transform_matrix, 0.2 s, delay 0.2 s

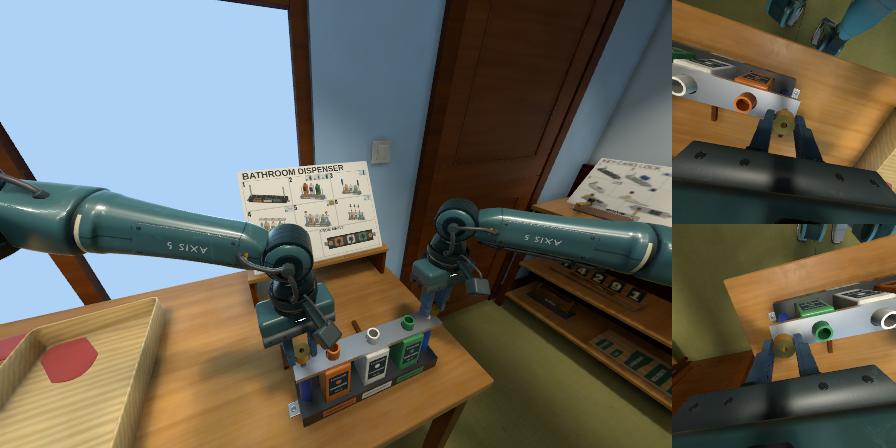R 441 -251 171, 1 0 -100, -27 96 0, 28. L 370 23 170, -1 -2 -100, -32 95 -1, 28. Base. Camera 120 -10 546, 88 -9 -46, -11 -99 0
right matrix: -0.963 -0.268 0.006 0.441 -0.268 0.963 -0.003 -0.251 -0.005 -0.005 -1.000 0.171; gripper: 0.028
left matrix: -0.948 -0.320 -0.006 0.370 -0.320 0.947 -0.016 0.023 0.011 -0.013 -1.000 0.170; gripper: 0.028
base: 0.000 0.000 0.000

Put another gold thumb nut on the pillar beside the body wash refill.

right matrix: -0.963 -0.268 0.006 0.441 -0.268 0.963 -0.003 -0.250 -0.005 -0.005 -1.000 0.171; gripper: 0.000
left matrix: -0.948 -0.318 -0.004 0.369 -0.317 0.948 -0.017 0.023 0.009 -0.015 -1.000 0.163; gripper: 0.001
